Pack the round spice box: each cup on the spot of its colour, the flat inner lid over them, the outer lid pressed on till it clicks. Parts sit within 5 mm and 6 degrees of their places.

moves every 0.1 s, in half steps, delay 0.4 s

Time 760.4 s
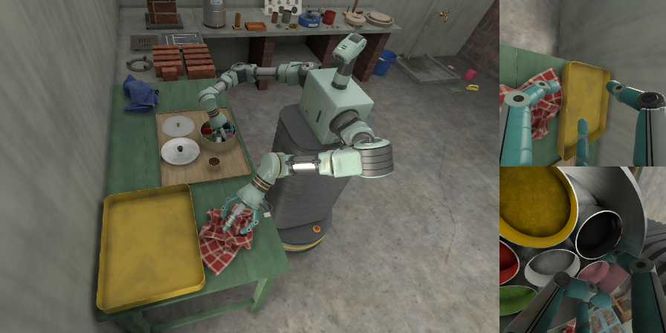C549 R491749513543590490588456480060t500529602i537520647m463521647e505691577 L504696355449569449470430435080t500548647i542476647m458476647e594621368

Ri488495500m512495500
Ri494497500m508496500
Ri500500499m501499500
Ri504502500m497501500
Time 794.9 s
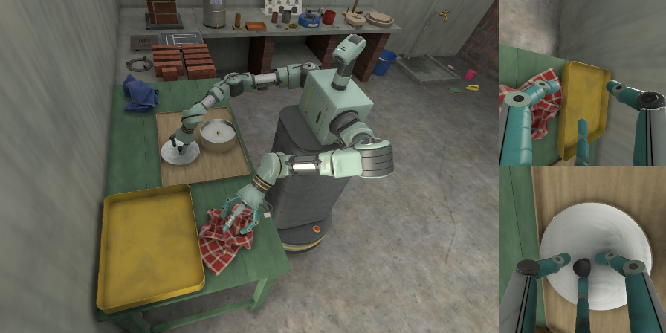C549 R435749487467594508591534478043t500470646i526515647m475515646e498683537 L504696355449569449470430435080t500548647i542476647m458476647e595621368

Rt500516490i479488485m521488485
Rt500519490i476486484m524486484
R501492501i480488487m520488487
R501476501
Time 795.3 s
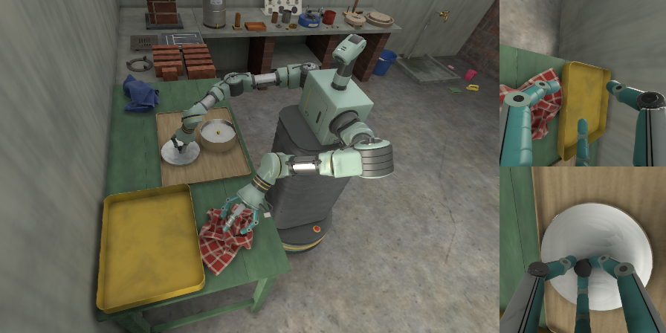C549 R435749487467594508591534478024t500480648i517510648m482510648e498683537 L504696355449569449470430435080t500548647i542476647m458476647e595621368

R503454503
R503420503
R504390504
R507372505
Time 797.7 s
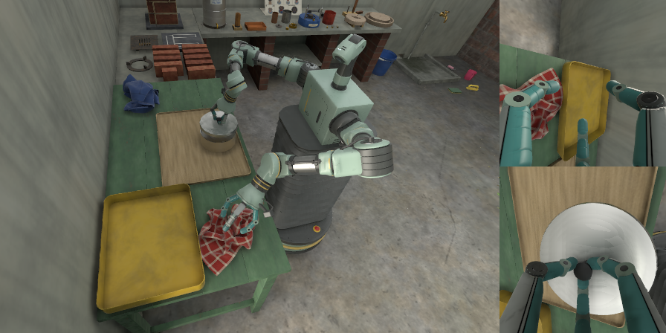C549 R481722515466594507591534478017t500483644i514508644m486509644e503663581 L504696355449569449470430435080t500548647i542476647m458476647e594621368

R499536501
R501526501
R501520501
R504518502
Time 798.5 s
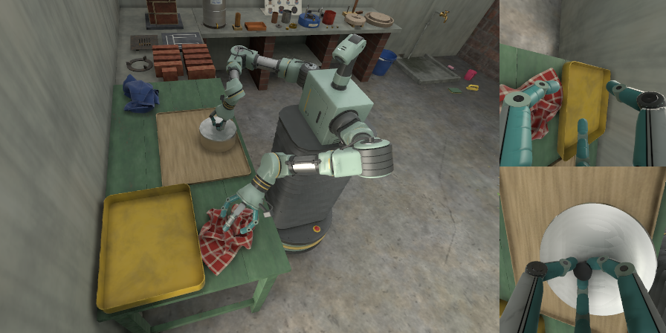C549 R479733515467594509591534479017t500483644i514508644m486508644e503670580 L504696355449569449470430435080t500548647i542476647m458476647e594621368

hold
R500508503
R499520501
R497528503t500517491i482488488m518487489
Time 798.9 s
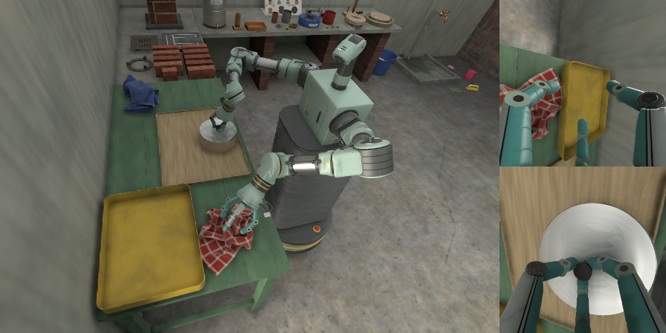C549 R479735515467594509591534479017t500483644i514508644m486508644e503671580 L504696355449569449470430435080t500548647i542476647m458476647e594621368

R496534504t500516491i480490487m520490488
R493536504
R491538505
Rt500518491i480493491m518493491
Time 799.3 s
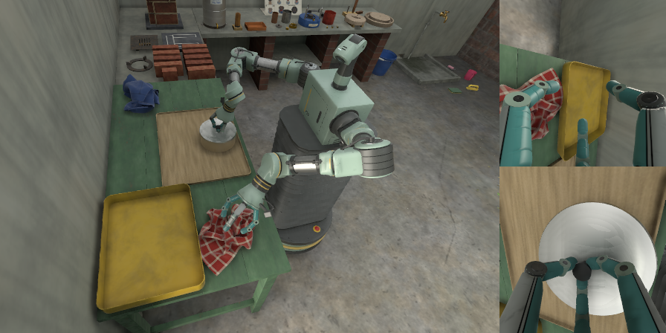C549 R480736515466594509591535479016t500482645i514506643m486506643e503672580 L505696355449569449470430435080t500548647i542476647m458476647e594621368

R490534506
hold
hold
R493518507
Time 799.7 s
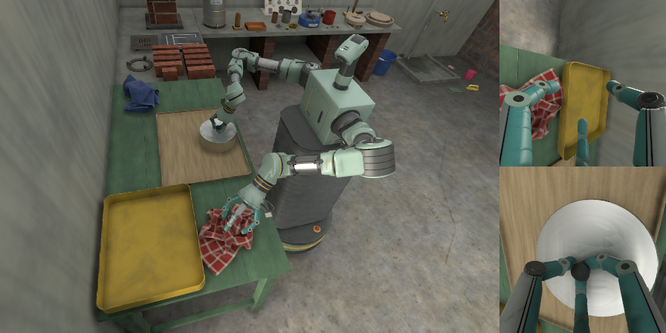C549 R480737514466594508591535479016t500481645i515503640m487504640e503673579 L505695355448569449470430435080t500548647i542476647m458476647e594621368

R497500503500500500500
hold
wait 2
R501504501
hold
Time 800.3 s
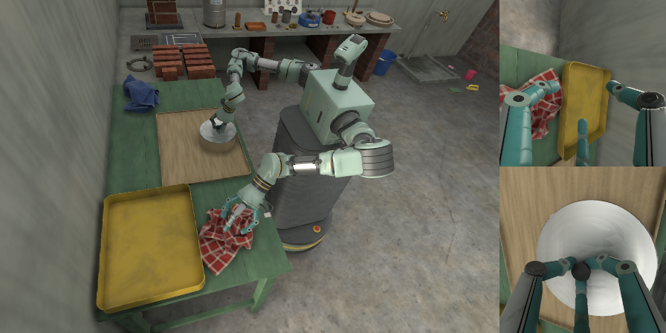C549 R480737515467594508592534478016t500481645i515505641m487505641e503673579 L504696355449569449470430435080t500548647i542476647m458476647e594621369

R501502501
R501498501
R501496501
R501494501 L501498501
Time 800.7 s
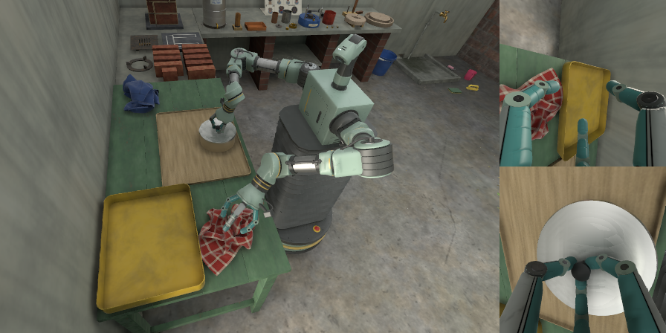C549 R480737514467594508592534478016t500481645i514504642m487505641e502673579 L504696355449569449470430435080t500548647i542476647m458476647e594621368

hold
R501494501i480491489m519491489
hold
hold
R501492501
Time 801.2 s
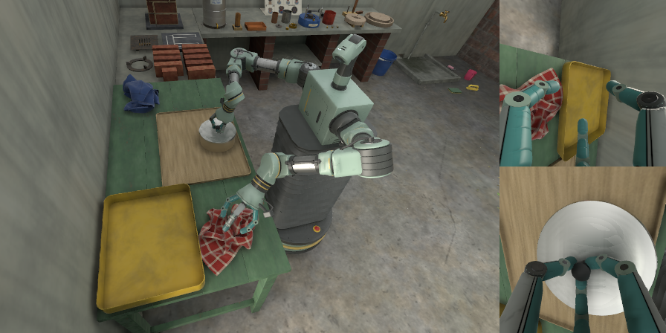C549 R480737514467594508592534478016t500481645i514504642m486505642e503672579 L504696355449569449470430435080t500548647i542476647m458476647e594621368

R501490501
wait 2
R503494500t500509496i489495495m510495495
R503496500t500499500i500499500m500499500
Rt500498500i501500500m499500500
R501498501t500498500i502501500m498501500
Rt500497500i503502500m497502500
R501498501t500492500i508505501m492505501
R501486501t500483501i519513503m480513503
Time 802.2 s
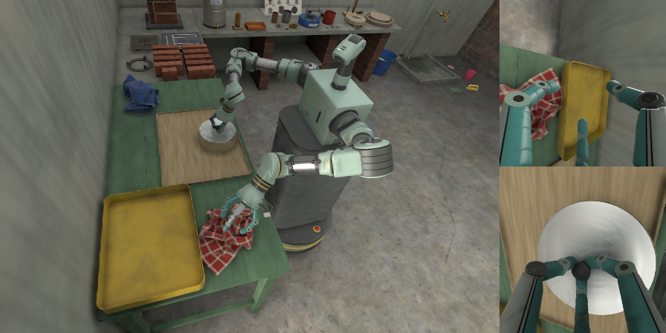C549 R479736515467594508592534478018t500480646i514505643m486506643e503672580 L504696355449569449470430435080t500548647i542476647m458476647e594621368

R504468502t500477500i530520502m469520502
R514440498500500503500t500482500i527519501m473518501
R526418496502500506500i512508501m489508501
R543408491505500517500i501501501m500500501
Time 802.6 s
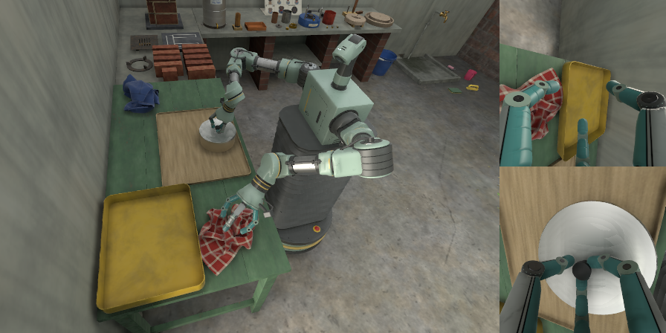C549 R479736514466594508591534478026t500475646i517507643m483508643e503672580 L504696355449569449470430435080t500548647i542476647m458476647e594621368

R553412488507500526500i496498501
R563422484508500533500i497498500
R563432484508500530500e494410430
R555452489506500522500m501500500e501416438
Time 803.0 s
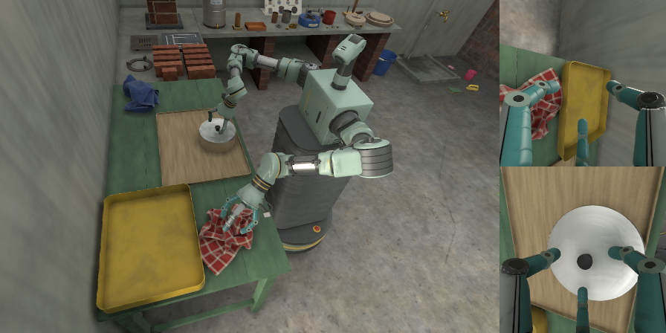C549 R481727514465593508591536479086t500453646i546526646m454526646e502666579 L504696355449569449470430435080t500548647i542476647m458476647e594621368

R539468492e505438458
R523486499e504472480
hold
hold
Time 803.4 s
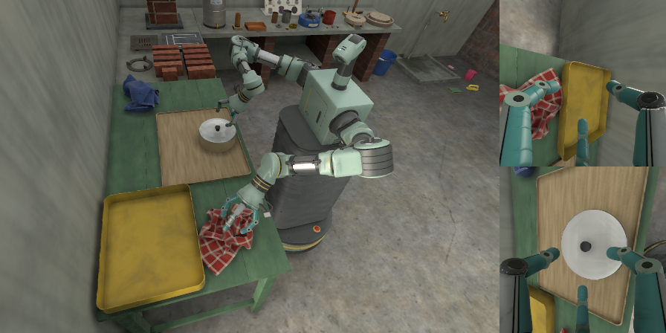C549 R490713512450586512584551480081t500452646i542524647m458524647e501651570 L504696355449569449470430435080t500548647i542476647m458476647e594621368

hold
hold
hold
hold
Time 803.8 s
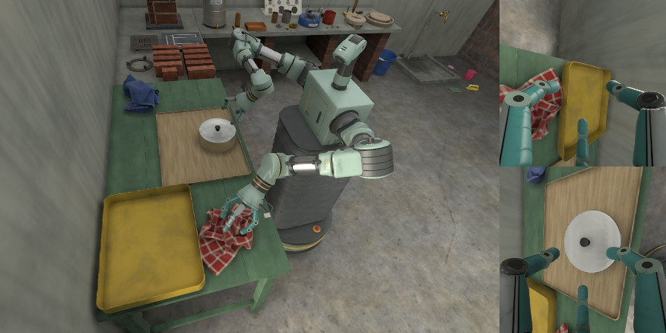C549 R497708510444582514580557482080t500452646i542524646m458524647e502643564 L504696355449569449470430435080t500548647i542476647m458476647e594621368

hold
hold
hold
hold
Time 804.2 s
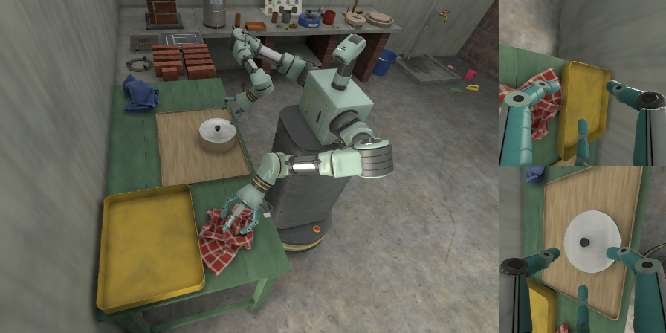C549 R496708510445582514580557481080t500452646i542524646m458524647e502643564 L504696355449569449470430435080t500548647i542476647m458476647e594621368

hold
hold
hold
hold
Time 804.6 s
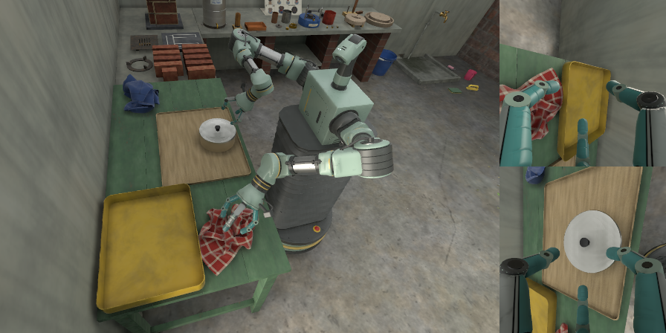C549 R496708510445582514580557481080t500452646i542524646m458524647e502643564 L504696355449569449470430435080t500548647i542476647m458476647e594621368

done
